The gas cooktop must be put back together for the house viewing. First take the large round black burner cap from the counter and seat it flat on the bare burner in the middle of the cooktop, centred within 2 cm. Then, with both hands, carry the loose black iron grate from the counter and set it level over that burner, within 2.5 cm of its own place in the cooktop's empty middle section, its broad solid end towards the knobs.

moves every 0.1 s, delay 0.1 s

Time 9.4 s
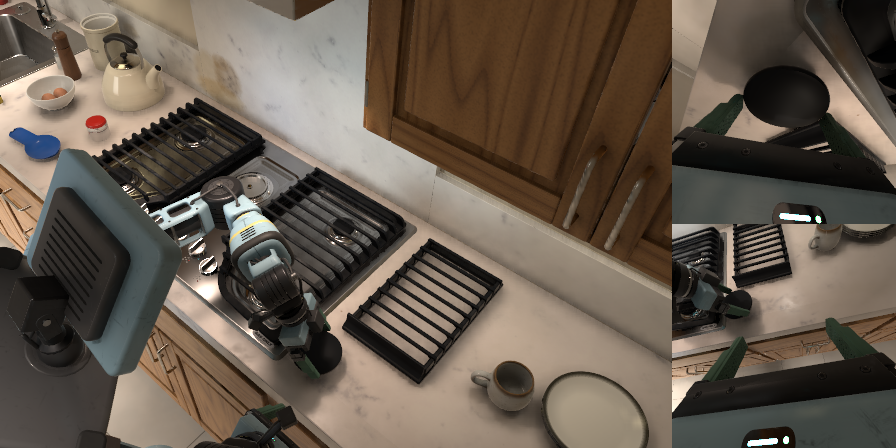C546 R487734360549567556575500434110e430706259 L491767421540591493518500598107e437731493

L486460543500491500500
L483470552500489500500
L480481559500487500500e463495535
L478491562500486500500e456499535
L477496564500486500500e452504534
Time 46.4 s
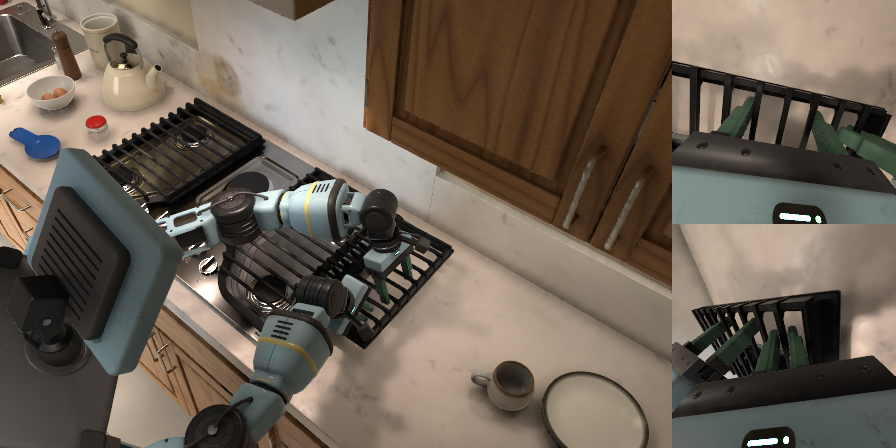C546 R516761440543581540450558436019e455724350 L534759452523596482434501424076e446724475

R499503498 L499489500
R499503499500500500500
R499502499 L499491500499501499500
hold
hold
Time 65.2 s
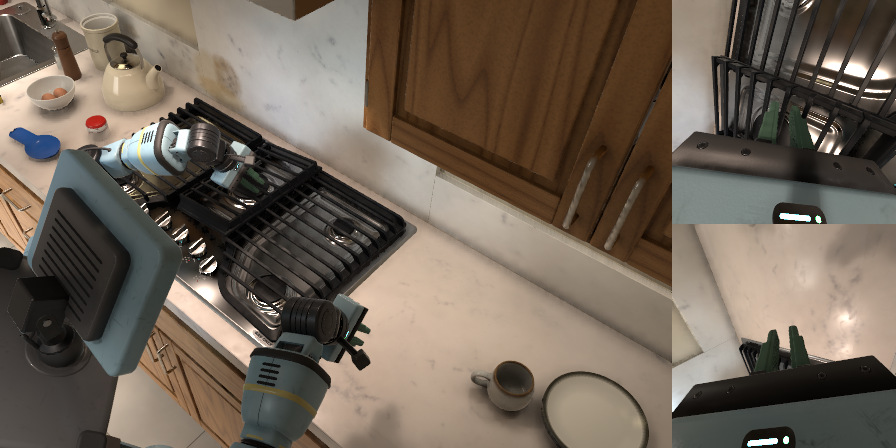C546 R512740411543581540451558435016e459714320 L451754532549584525450550430016e351734525

L499503502
L499506504501501500500
L500507504501502500500
L501508504501502500500
L502509504
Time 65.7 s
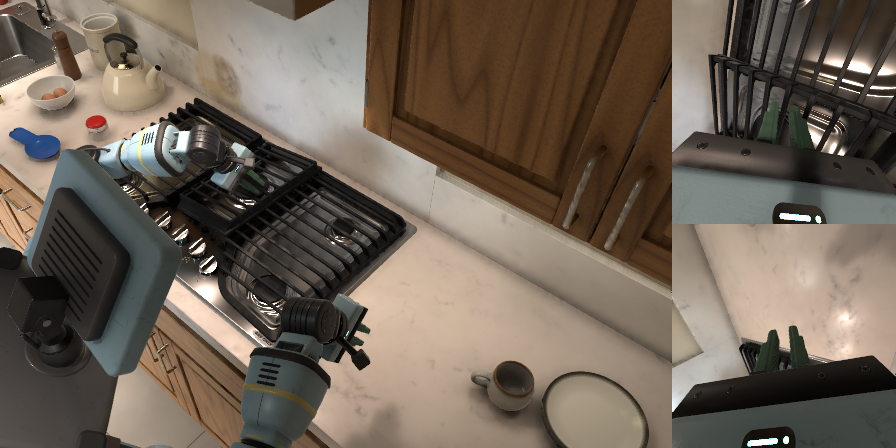C546 R512740411543581540451558435016e459714320 L451757534550583525448551432016e349735525

L504508503
L505507502
L505507502
L504507502
L504506503
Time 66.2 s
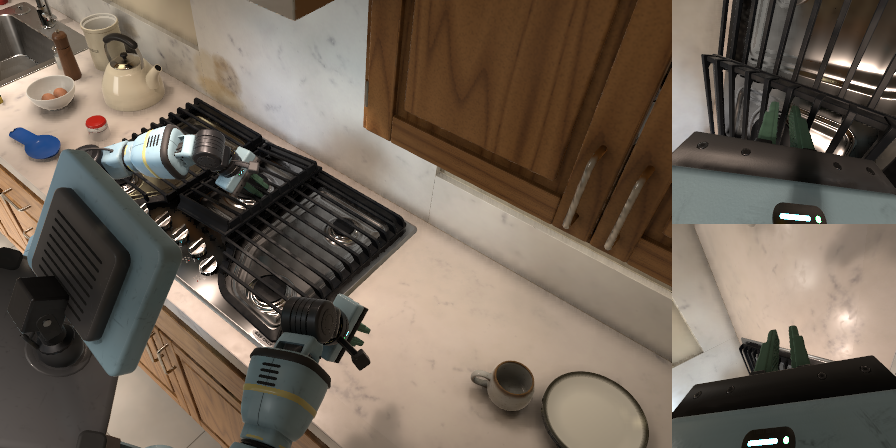C546 R512740411543581540451558435016e459714320 L453761536550583525448551432016e350734525

L503505502
L502504501
L501503500
hold
hold
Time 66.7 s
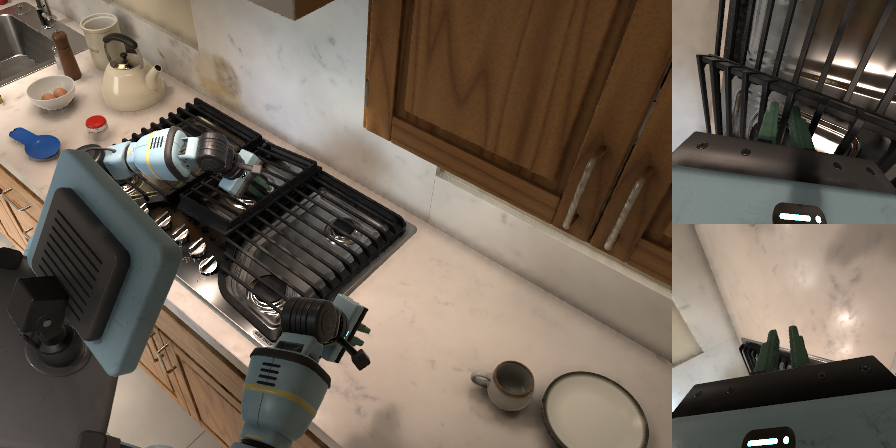C546 R512740411543581540451558435016e459714320 L454764536550583525448551432016e351734525

L500500500500500500484
hold
hold
hold
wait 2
L499497502499500498500
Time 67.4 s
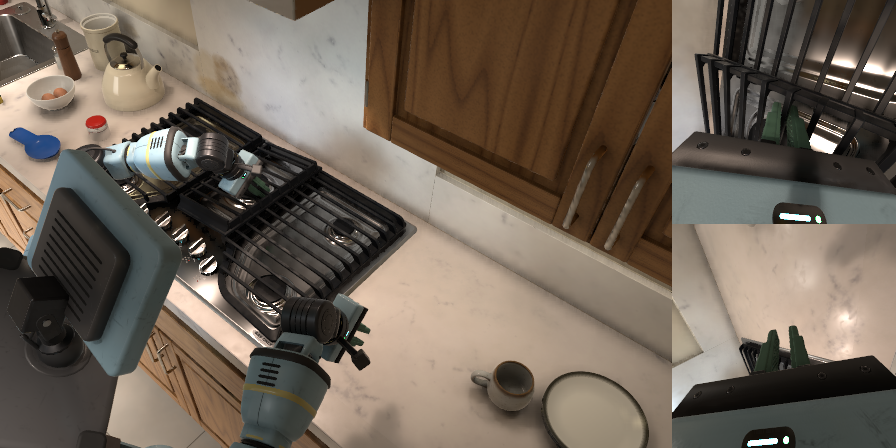C546 R512740411543581540451558435016e459714320 L454764536549583525448551431010e351734525

L498493503497500497500
L497491505496500496500e494505499
L496488507497498496500
L495489509498497496500
L494491509499497497500
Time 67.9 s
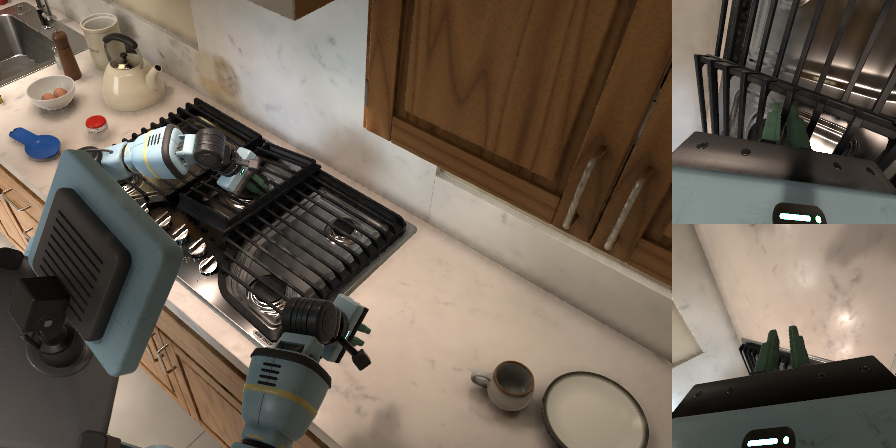C546 R512740411543581540450558435016e459714320 L453762537552583520450549429010e349736525

L494492508
L495492506500498499500
L496489503
hold
hold
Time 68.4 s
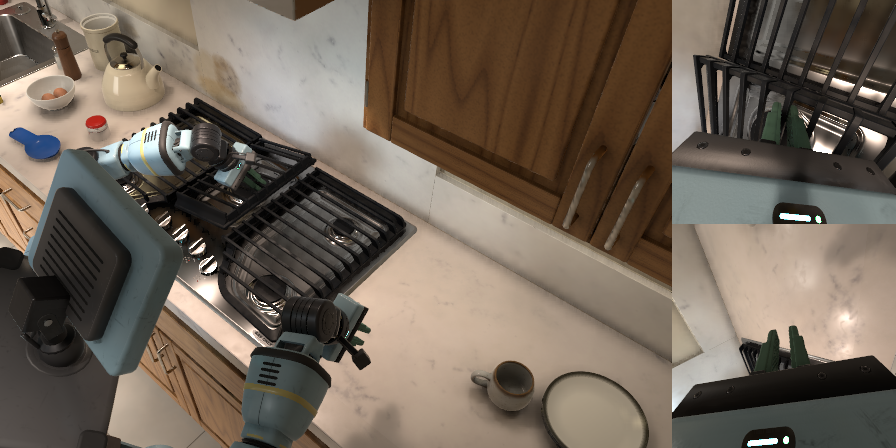C546 R512740411543581540450558435016e459714320 L451762541552583520452548426010e347736524

hold
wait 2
L499496500501501500500
L498499500502501501500
L497501500502501502500
L497501500502501503500
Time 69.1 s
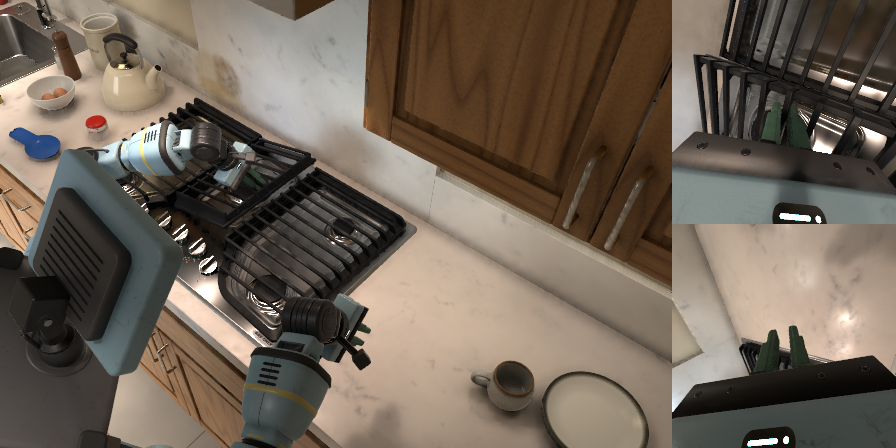C546 R512740411543581540450558435016e459714320 L451762541551583521452548427010e347736524

L497501500503500503500
L498501500504500502500
L498501499503500502500
L498500500503500502500
L497501499503500503500
